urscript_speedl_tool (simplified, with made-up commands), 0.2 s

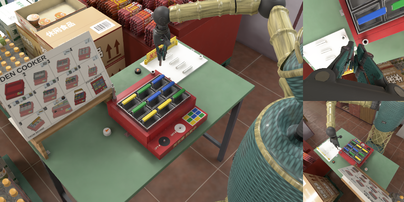R 49 1021 1224, 0 100 0, -100 0 -10, 11. Base. Camera 1233, 0 75 66, 100 0 0

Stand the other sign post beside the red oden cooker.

speedl(in_tool([0.100, 0.146, -0.031, -0.01, 0.01, 0.04]), a=5)
rq_move(255)
set_base([0.000, 0.000, 0.00])
